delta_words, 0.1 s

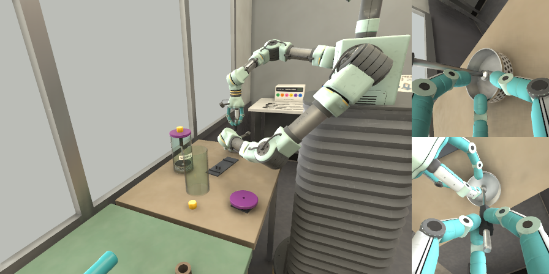R 147 354 1179, 0 100 0, -1 0 100, 7, tips 0 -8 144, 15 5 147, -11 2 146. L 138 470 1152, 23 49 84, 77 43 -46, 28, tips 0 22 146, 19 -11 146, -19 -11 147. Base. Camera 520, -2 34 94, 100 5 0

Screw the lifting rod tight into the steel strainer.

R left 1 down 1 away 1 ccw 2 close 7t501501500i490498496m508499497 L down 12 near 4 tipnear 1 open 10t500508503i500500500m491506501 B500500500
